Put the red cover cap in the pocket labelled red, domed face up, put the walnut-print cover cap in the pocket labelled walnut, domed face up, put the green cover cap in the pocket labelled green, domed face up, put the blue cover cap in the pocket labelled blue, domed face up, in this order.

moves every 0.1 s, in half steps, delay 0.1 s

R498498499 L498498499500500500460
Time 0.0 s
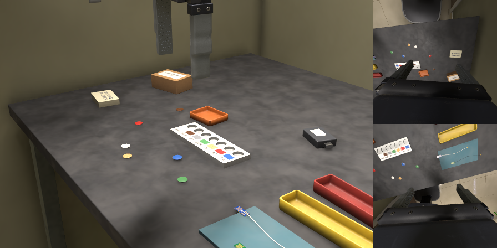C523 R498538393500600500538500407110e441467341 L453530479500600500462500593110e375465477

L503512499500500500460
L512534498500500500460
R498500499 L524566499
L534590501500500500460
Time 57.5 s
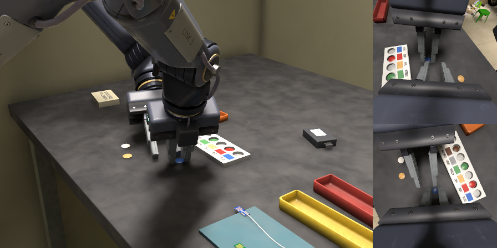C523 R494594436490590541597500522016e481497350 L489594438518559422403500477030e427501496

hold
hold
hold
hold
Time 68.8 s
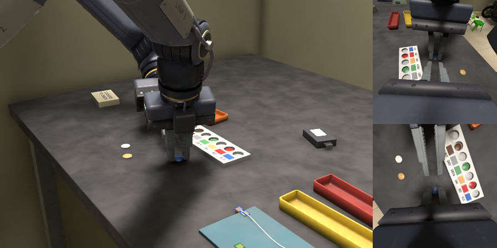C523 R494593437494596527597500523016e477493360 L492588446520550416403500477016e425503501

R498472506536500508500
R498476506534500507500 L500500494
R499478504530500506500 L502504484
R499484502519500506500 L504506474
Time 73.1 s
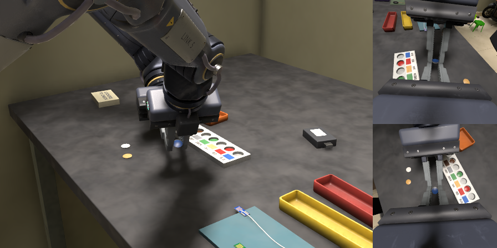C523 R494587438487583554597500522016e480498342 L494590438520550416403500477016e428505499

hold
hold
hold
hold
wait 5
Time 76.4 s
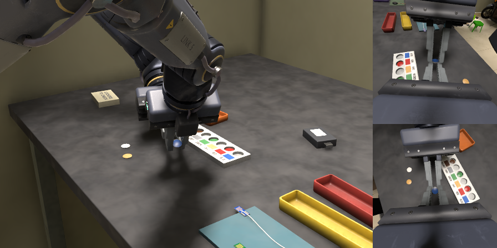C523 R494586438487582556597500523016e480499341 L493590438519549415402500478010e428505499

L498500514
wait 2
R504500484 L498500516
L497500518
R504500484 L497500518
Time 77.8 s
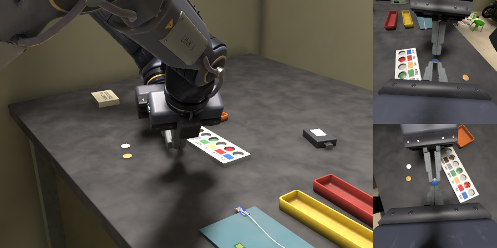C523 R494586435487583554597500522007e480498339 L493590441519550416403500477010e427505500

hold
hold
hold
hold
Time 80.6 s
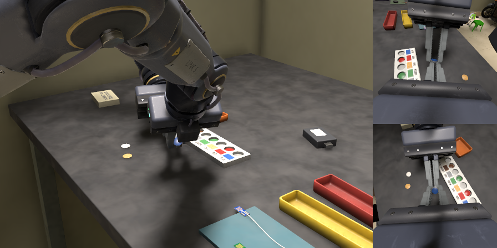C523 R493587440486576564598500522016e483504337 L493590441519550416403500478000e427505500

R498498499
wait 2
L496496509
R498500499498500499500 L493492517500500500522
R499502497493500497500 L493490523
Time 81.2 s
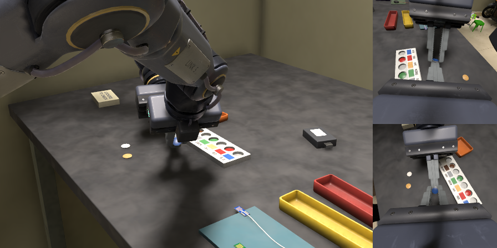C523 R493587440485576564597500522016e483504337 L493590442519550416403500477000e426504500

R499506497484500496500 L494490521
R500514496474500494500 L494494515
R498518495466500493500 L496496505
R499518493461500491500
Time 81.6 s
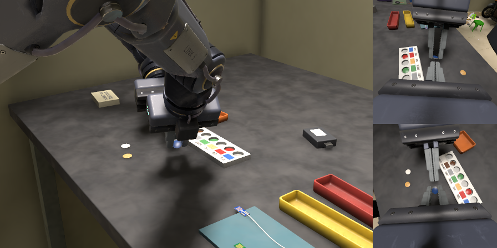C523 R494589440487582556597500522016e482500343 L492588446519550416403500477009e425503501

R501516492461500491500
R501516492463500490500
R500514494467500491500
R500510496481500494500
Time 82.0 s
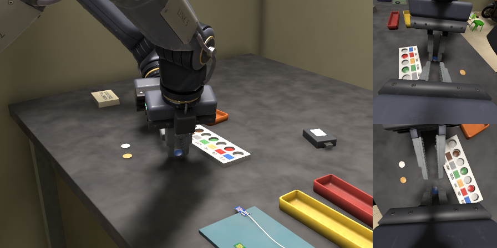C523 R494593438493595529597500523015e477492362 L492588446519550416403500477022e425503501

hold
R499502497
R498500499500500500510
R498500499500500500507
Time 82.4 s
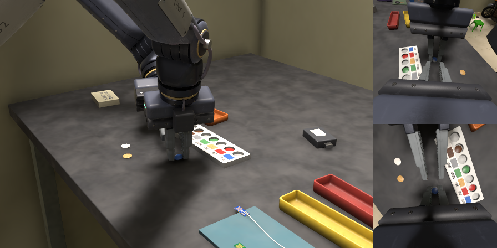C523 R494594438495597523597500522015e477492364 L492588446519550416403500477022e425503501

hold
hold
hold
hold
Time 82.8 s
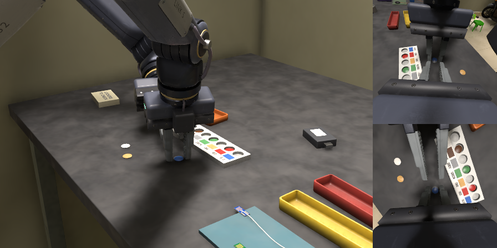C523 R494594438495597523597500522022e477492364 L492588446519550416403500477022e425503501

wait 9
R499496497
hold
R498498499
hold
R498500499502500501500 L498500499500500500508
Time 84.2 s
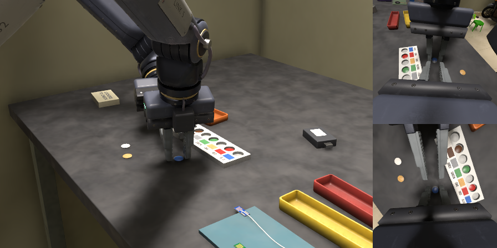C523 R494594438495597523597500522022e477492363 L492588446519550416403500477022e425503501

R498498499510500502500
R500498500520500504500
R501498498526500506500
R498500499526500506500 L497498497502500501500
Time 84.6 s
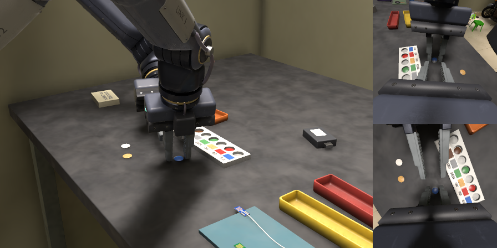C523 R494594438492594534597500522022e478494357 L492588446519550416403499477030e425503501

R498500499516500504500 L490500492510500502500
R498502499 L481502484516500502500
L480500481514500502500
R498502499500500500478 L481500482
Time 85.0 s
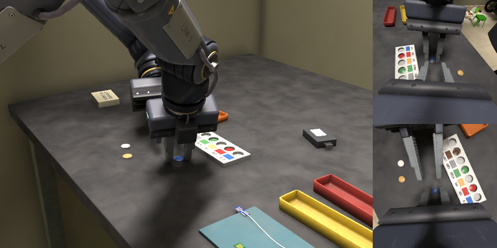C523 R494594438490591541597500522022e480496353 L490589444519556420403500477030e424500499

L492504482
L499512480
L502514479
R496502499500500500500 L502510484
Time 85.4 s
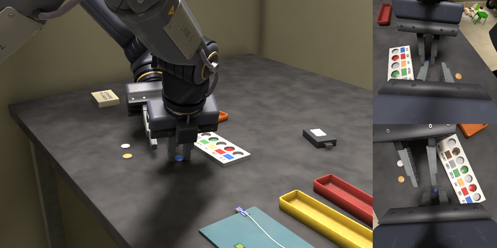C523 R494594438491591541597500522016e480496353 L489591440518558421403500477030e425499497

L501504487
hold
L500502496
L500506496
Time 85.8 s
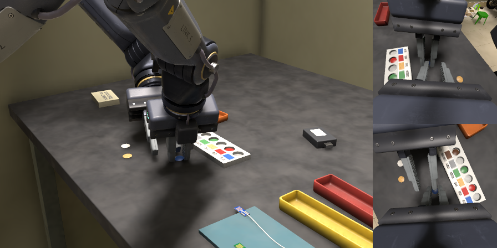C523 R494594438491591541597500522016e480496353 L489592438519558420403500477030e426500497

L500506496
L499504497
L499506497
L498508499
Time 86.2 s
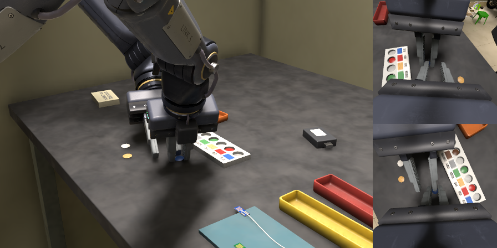C523 R494594438491591541597500522016e480496353 L489593437519558420403500477030e427501497

L498512499
L498516499
L497520501
L497524501
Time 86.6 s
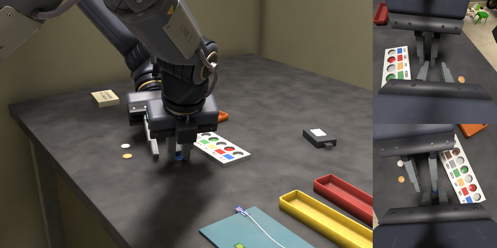C523 R494594438491591541598500522016e480496353 L489593437519557420403501477030e427502498

R496502499 L497524501
hold
hold
L497524501505500504500
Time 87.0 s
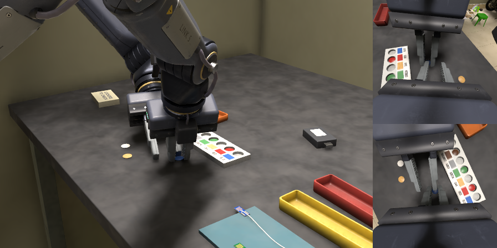C523 R494594438491591541598500522016e480496353 L489593437519556419403501477030e427503498

hold
hold
R497502497
R498502495
R499500491 L497524503
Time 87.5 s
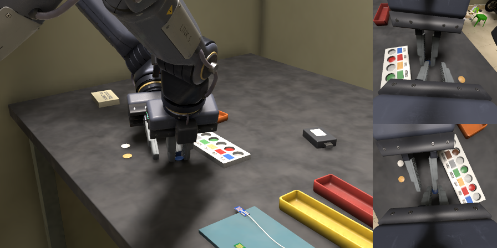C523 R494594438491591541598500522016e480496353 L489593437519555419403500477030e427503498

R500500489
R500500489 L496524505
R501500492
R501500492
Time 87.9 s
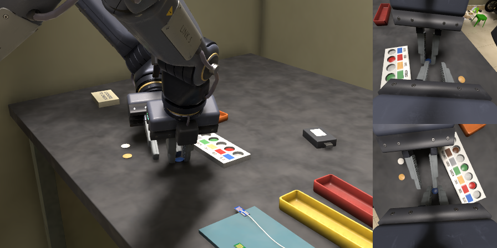C523 R494594436490591541597500522016e480496352 L489593437519555419403500477030e427503498

R502500490
R499500491
R501500492
R500500496
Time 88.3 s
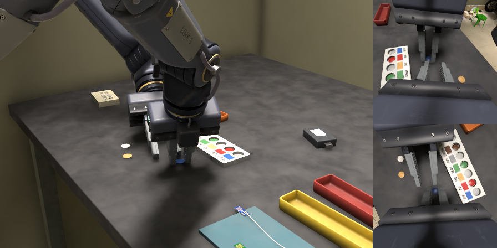C523 R495594435490591541597500522016e480496350 L489593437519555419403500477030e427503498

hold
hold
L497512503
R498498499 L497500503507500503492
R497492501502500501500 L494486515506500502500
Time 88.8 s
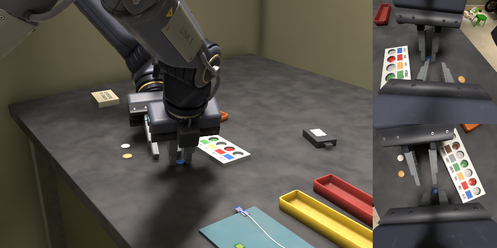C523 R495594435490591541597500522016e480496350 L489593437519555419403500477030e427503498

R496484505504500500500 L493474529
R494470510506500500500 L501468530496500499500
R495462513508500501500 L514470525491500496500
R497460514510500502500 L519474518488500497500
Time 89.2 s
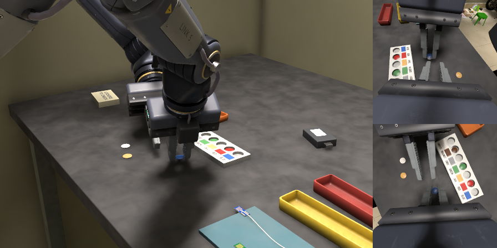C523 R494590436490589544597500522016e478494348 L489589443519555419403500477022e424500499

R496466511510500502500 L514480512490500498500
R495480507 L510492496
R497494501 L506506479
L505512472
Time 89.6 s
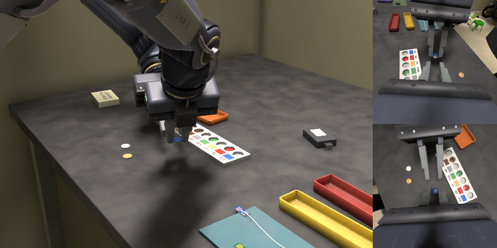C523 R494585438489587548597500522016e478494346 L493586443519551416403500477022e425502499

L504512474
L504508480
L502502486
hold
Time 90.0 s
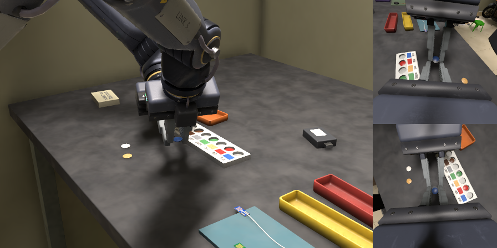C523 R494585438489587548597500522016e478494346 L494588439519551416403499477022e427503498

hold
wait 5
L499498497
L497498497
hold
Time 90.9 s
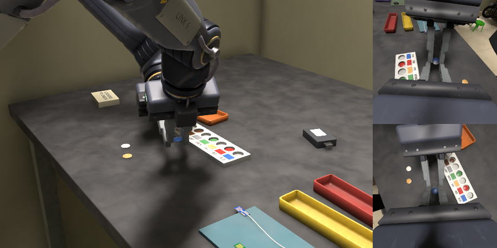C523 R494585438489587548597500522016e478494346 L494588438520551416403500477022e427503498

hold
L498500499498500499494
hold
hold
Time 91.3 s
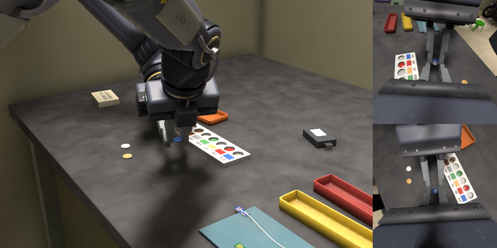C523 R494585438489587548597500522016e478494346 L494588438520550416403500477022e427503499

R498498499
hold
hold
L497498501500500500492
L497498501500500500492
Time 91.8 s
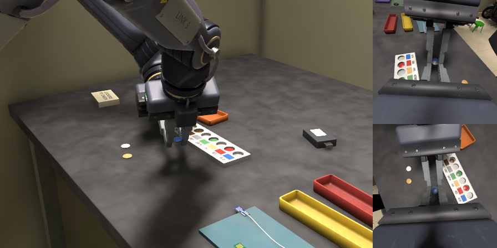C523 R494585438489587548597500522016e478494346 L494588438520550416403500477016e427503499

L498498499502500501492
hold
hold
hold
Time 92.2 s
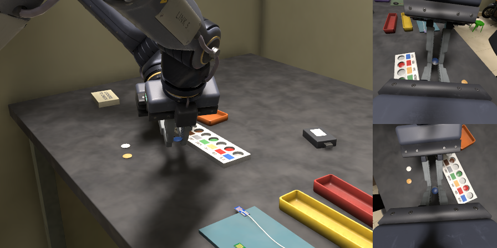C523 R494585438489587548597500522016e478494346 L494588438519550416403499477016e427503498

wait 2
R499498497 L499500504
R500498496 L498500506
R501498492 L497500507
R500498489 L496502509
R502498486 L497502514
R502498484 L495502517
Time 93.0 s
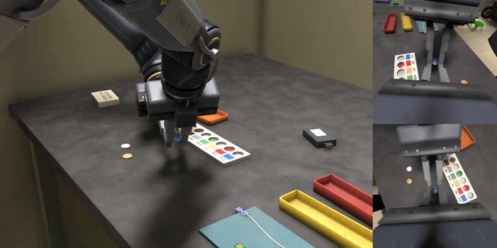C523 R494584438489586549597500523016e478494345 L493588438519550415402499478016e427503498

R505496483 L496504520
R506498479 L497504525
R507498477 L496506526
R504496478 L497504525503498499494
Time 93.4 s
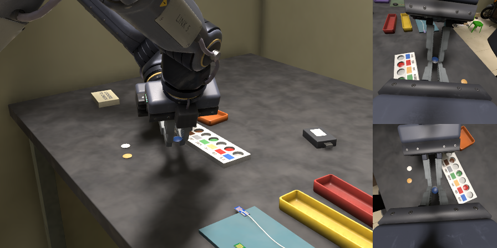C523 R495584435489587549598500522016e477494343 L493588441519550416403499477006e427503499

L496498505501500498494
L497498501500500500500
R498500499
hold
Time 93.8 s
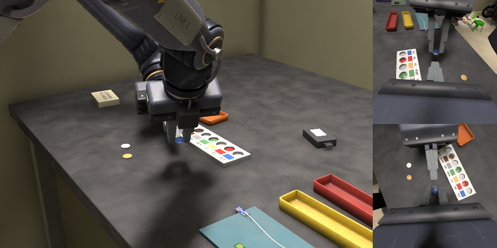C523 R495584435489587548597500522016e477493343 L493588442519550416403499477000e426503500

R498498499 L498498499500500500522
hold
hold
hold
